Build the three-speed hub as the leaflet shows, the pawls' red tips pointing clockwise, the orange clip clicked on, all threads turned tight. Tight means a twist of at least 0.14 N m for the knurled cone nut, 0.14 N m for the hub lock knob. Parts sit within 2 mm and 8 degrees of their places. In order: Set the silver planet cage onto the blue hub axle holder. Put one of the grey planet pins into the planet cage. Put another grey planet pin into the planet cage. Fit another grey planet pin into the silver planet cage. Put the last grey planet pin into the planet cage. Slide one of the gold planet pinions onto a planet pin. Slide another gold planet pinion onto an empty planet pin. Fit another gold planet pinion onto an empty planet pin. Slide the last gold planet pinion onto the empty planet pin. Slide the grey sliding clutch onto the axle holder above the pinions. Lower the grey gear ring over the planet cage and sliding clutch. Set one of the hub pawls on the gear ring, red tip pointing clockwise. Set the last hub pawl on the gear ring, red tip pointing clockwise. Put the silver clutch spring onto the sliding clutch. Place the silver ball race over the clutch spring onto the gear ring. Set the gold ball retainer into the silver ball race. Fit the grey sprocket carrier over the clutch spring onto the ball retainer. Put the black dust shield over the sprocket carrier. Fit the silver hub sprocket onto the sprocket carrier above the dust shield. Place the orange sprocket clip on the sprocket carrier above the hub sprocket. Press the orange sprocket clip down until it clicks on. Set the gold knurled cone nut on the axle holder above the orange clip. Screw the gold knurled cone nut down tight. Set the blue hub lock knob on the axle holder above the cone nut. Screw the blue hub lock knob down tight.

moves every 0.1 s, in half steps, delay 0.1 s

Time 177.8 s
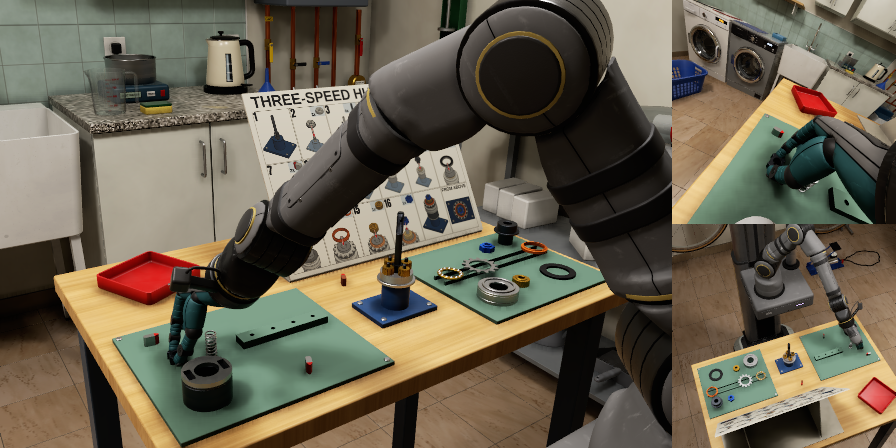C521 R454604410467593483455500589006t513526604i513551605m505537556e532512358

R524434515500484500500e538476493
R545426528500476500500e557468510
R569426543500470500500
R585432549500466500500
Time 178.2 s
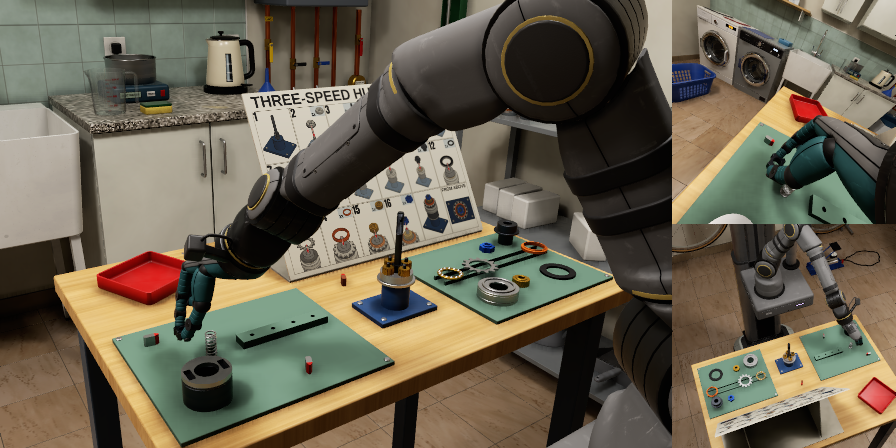C521 R457595412468593481447500585006t513526604i513551605m505537555e537509357

R596440554498462499500
R601448557498460499500
R604454560498460499500
R605456561500460500500
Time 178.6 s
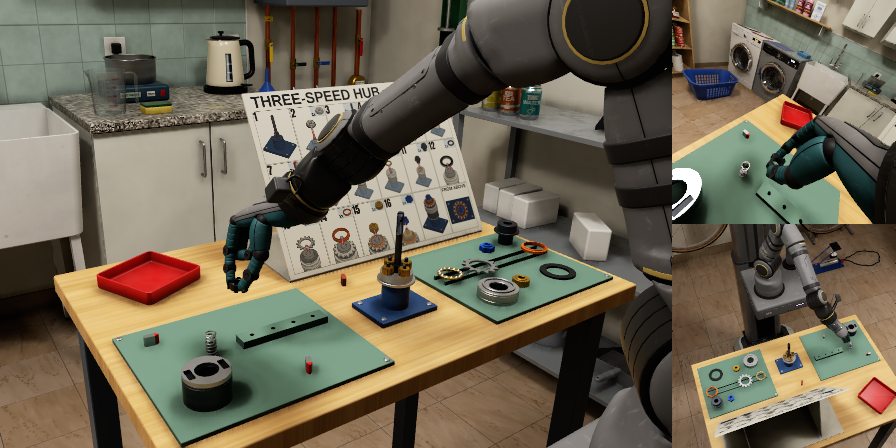C521 R473584420473593474430500572006t513526604i513551605m505537554e549505362

R605456561500460500500
R604456560499458502500
R604458560497460500500
R605458561498460499500
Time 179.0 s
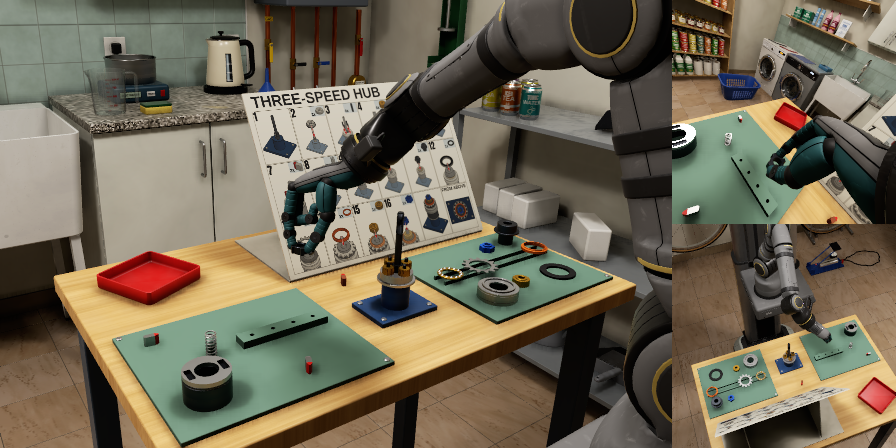C521 R494575432481593468413499550006t513526604i513551605m505537554e552505369

R604460560498462499500e483526559
R602462559498464499500
R590472551498468499500
R579482544498474499500
